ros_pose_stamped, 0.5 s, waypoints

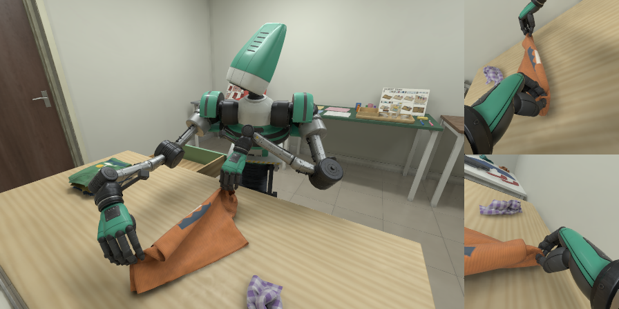R 725 -211 855, 12 38 -92, 75 57 34, 0, tips 17 43 122, 21 59 125, 4 57 125, -12 53 122, -28 55 110. L 361 -72 856, -2 -14 -99, -97 24 -1, 0, tips 15 -47 121, 21 -59 126, 3 -55 124, -12 -52 122, -28 -54 109. Base. Camera 1064 102 1286, -90 -19 -38, -21 98 -1
right_pose: {position: {x: 0.7249, y: -0.2108, z: 0.8548}, orientation: {x: -0.418, y: -0.886, z: -0.201, w: 0.025}}
right_gripper: {position: 0.0000}
right_thumb: {thumb_x: 0.0169, thumb_y: 0.0431, thumb_z: 0.1216}
right_index: {index_x: 0.0212, index_y: 0.0588, index_z: 0.1255}
right_middle: {middle_x: 0.0039, middle_y: 0.0570, middle_z: 0.1246}
right_ring: {ring_x: -0.0122, ring_y: 0.0526, ring_z: 0.1217}
right_little: {little_x: -0.0276, little_y: 0.0549, little_z: 0.1096}
left_pose: {position: {x: 0.3613, y: -0.0724, z: 0.8565}, orientation: {x: 0.616, y: -0.785, z: 0.047, w: 0.051}}
left_gripper: {position: 0.0000}
left_thumb: {thumb_x: 0.0151, thumb_y: -0.0466, thumb_z: 0.1215}
left_index: {index_x: 0.0210, index_y: -0.0587, index_z: 0.1257}
left_middle: {middle_x: 0.0035, middle_y: -0.0548, middle_z: 0.1243}
left_ring: {ring_x: -0.0125, ring_y: -0.0519, ring_z: 0.1217}
left_little: {little_x: -0.0276, little_y: -0.0538, little_z: 0.1094}
base: {forward: 0.0000, left: 0.0000, turn_left: 0.000}

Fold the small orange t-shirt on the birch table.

right_pose: {position: {x: 0.7138, y: -0.2443, z: 0.8281}, orientation: {x: -0.421, y: -0.889, z: -0.175, w: 0.030}}
right_gripper: {position: 0.0002}
right_thumb: {thumb_x: 0.0169, thumb_y: 0.0548, thumb_z: 0.1168}
right_index: {index_x: 0.0204, index_y: 0.0476, index_z: 0.1214}
right_middle: {middle_x: 0.0043, middle_y: 0.0534, middle_z: 0.1226}
right_ring: {ring_x: -0.0122, ring_y: 0.0533, ring_z: 0.1217}
right_little: {little_x: -0.0275, little_y: 0.0549, little_z: 0.1096}
left_pose: {position: {x: 0.3485, y: -0.1061, z: 0.8296}, orientation: {x: 0.613, y: -0.788, z: 0.041, w: 0.050}}
left_thumb: {thumb_x: 0.0172, thumb_y: -0.0571, thumb_z: 0.1164}
left_index: {index_x: 0.0208, index_y: -0.0484, index_z: 0.1222}
left_middle: {middle_x: 0.0039, middle_y: -0.0513, middle_z: 0.1225}
left_ring: {ring_x: -0.0125, ring_y: -0.0523, ring_z: 0.1217}
left_little: {little_x: -0.0275, little_y: -0.0542, little_z: 0.1094}
base: {forward: -0.0001, left: 0.0000, turn_left: 0.000}
